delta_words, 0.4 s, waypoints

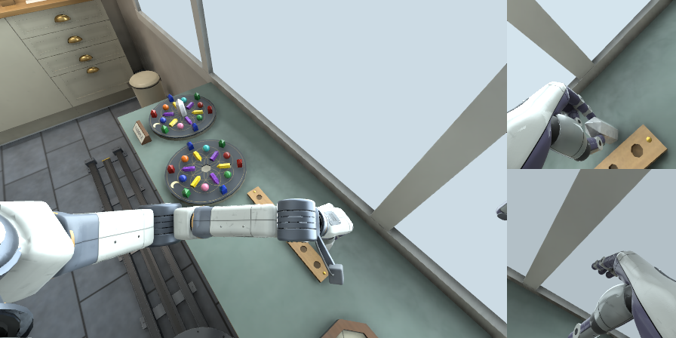R 338 237 155, 0 100 0, 81 0 59, 96, tips 15 -12 123, 21 106 124, 4 106 125, -13 107 122, -28 104 102. L 187 566 208, 6 100 3, -91 7 -41, 13, tips 15 -26 124, 15 -64 125, 6 -44 70, -9 -40 62, -21 -40 56. Camera 632, 0 79 61, 100 1 0

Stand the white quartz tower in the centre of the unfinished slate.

R right 0 L left 39 up 41 away 29 cw 2 close 13t501484496i502514496m500500496r500500496l500500498
